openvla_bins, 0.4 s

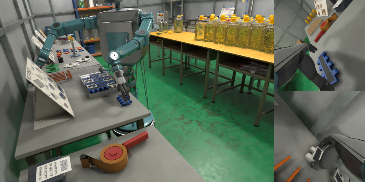R -768 -67 1426, 7 90 43, -81 31 -50, 55, tips 15 10 124, 21 80 125, 4 81 125. L -82 22 1059, 16 88 44, -37 -36 85, 96, tips 15 26 115, 21 -119 116, 4 -120 117. Base. Camera 1365, -8 -90 -43

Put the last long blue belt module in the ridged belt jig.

128 126 127 128 128 128 108 127 129 128 128 126 128 128 125 128 128 128 128 128 128 128 255 128 128 128 128 128 128 128 128 128 128 128 128
